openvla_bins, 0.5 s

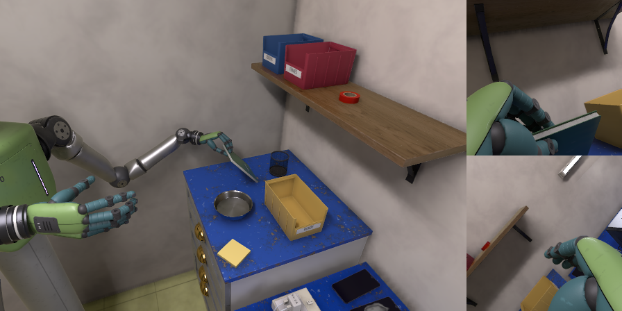R -250 67 569, 49 -38 79, 87 26 -41, 96, tips 15 -12 123, 21 106 124, 4 106 125, -13 107 122, -28 104 102. L -24 -17 1233, 70 72 -3, -68 67 30, 6, tips 14 -35 125, 20 -56 126, 3 -55 125, -12 -53 122, -28 -52 110. Camera 800, 1 -84 -54

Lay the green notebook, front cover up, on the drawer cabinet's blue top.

128 128 128 128 128 128 255 128 128 128 128 128 128 128 128 128 128 128 128 128 128 128 101 158 134 152 137 122 0 130 142 135 128 119 133 128 125 130 127 127 128 127 128 128
